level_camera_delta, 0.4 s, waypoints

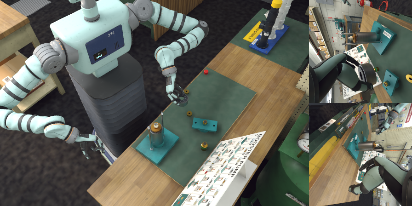R -295 981 472, 24 82 -52, 91 0 41, 32, tips 13 8 105, 13 70 106, 5 37 62. L 65 950 724, 62 75 -24, 36 0 93, 35, tips 14 -7 104, 12 -72 106, 5 -38 53. Base. Camera 1144, -4 80 59, 100 5 0

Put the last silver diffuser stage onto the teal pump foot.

R500500500500500500499t500500500i500500500m500500500 L410467463500512500485t500476496i503524496m500500500 B500500500
